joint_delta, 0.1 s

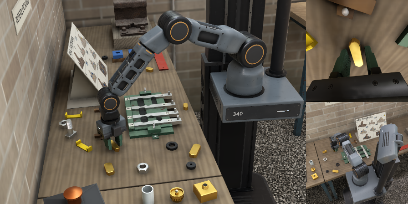R joints 74 59 78 0 43 74, 206 -520 21, -1 0 -100, -53 85 1, 34. Torso joints 541. Base. Camera 1428 -388 874, -87 2 -49, 5 100 -4

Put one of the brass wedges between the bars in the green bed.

R500500500500500500466 B500500500
